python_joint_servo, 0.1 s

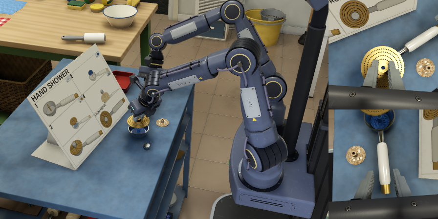R joints -2 37 8 81 8 60 94, 535 -69 70, 0 53 -85, 100 0 0, 34. L joints -50 31 -49 99 26 40 132, 531 97 89, 37 -27 -89, -60 -80 0, 17. Torso joints 370. Base. Camera 131 1280 1030, 20 -78 -59, -97 -25 1
right.servo_j([-0.039, 0.640, 0.139, 1.421, 0.142, 1.054, 1.649])
right.gripper.move(0.034)
left.servo_j([-0.867, 0.545, -0.849, 1.727, 0.460, 0.695, 2.299])
left.gripper.move(0.017)
torso.move(0.370)
base.move(0.000, 0.000, 0.000)

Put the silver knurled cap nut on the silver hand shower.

right.servo_j([-0.037, 0.642, 0.139, 1.421, 0.141, 1.056, 1.642])
left.servo_j([-0.843, 0.573, -0.814, 1.725, 0.491, 0.664, 2.278])
left.gripper.move(0.000)
